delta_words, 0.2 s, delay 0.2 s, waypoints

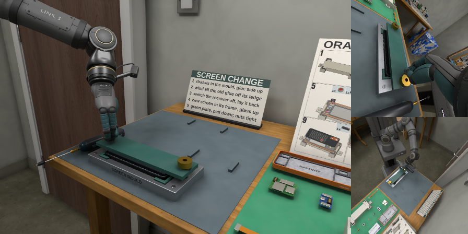R -141 232 510, 0 100 -1, 20 -1 -98, 0, tips 25 49 95, 17 46 104, 7 48 104. Base. Camera 286, 1 34 94, 100 -2 0

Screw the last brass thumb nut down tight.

R away 1 tipaway 0t494510493i498483493m497483491 B500500500
